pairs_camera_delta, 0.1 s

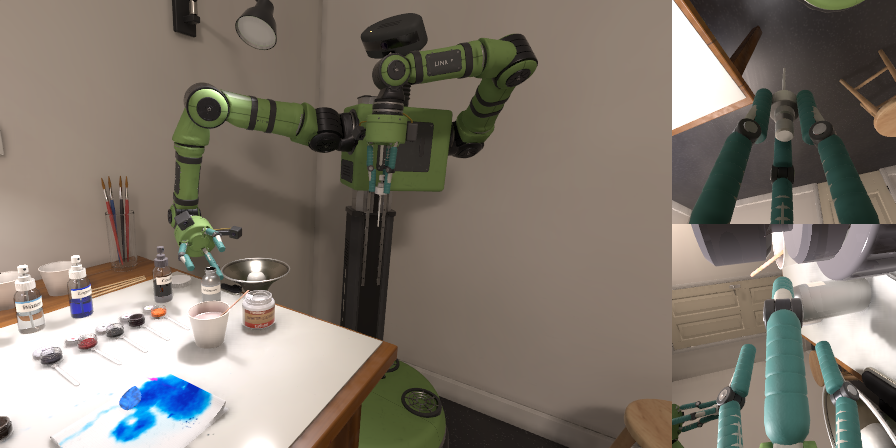R -260 81 749, 54 44 -72, -57 82 8, 66. L 98 -81 777, -6 97 22, 48 -17 86, 24. Camera 353, 5 -97 -23

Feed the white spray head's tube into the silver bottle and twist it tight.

R: position x=+9 y=+31 z=-8 grip=-3 | L: position x=+0 y=+0 z=+0 rotation rx=-0.1 ry=+0.1 rz=-0.1 grip=-24
